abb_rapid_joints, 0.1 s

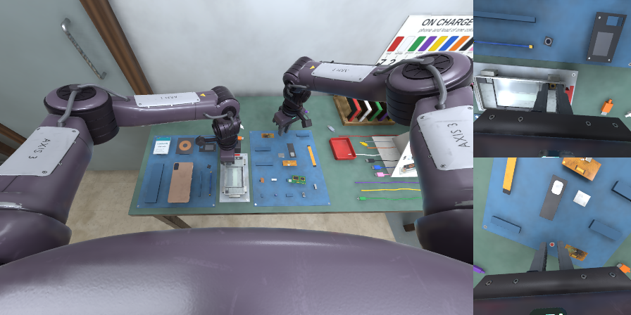R joints 89 18 -125 57 -59 17 103, 602 -196 39, 0 0 -100, -51 86 0, 18. L joints 78 14 -103 80 -72 -9 66, 471 30 28, 0 0 -100, 100 1 0, 14. Torso joints 771. Base. Head 0 60. Camera 123 -1 661, 49 0 -87, 0 -100 0
T_ROB_R: MoveAbsJ [89.5,18.4,-124.8,57.1,-59.1,17.4,103.4], vmax, fine, tool0;
T_ROB_R: g_MoveTo 17.8;
T_ROB_L: MoveAbsJ [77.7,14.1,-102.7,79.7,-72.4,-9.1,66.1], vmax, fine, tool0;
T_ROB_L: g_MoveTo 13.6;
Set_torso [770.7];
Set_base [0.0,0.0,0.0];
Set_head [-0.1,60.1];

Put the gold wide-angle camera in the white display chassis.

T_ROB_R: MoveAbsJ [89.5,18.4,-124.7,57.3,-59.1,17.3,103.5], vmax, fine, tool0;
T_ROB_L: MoveAbsJ [78.4,14.8,-102.3,80.8,-73.2,-8.8,66.1], vmax, fine, tool0;
T_ROB_L: g_MoveTo 20.6;
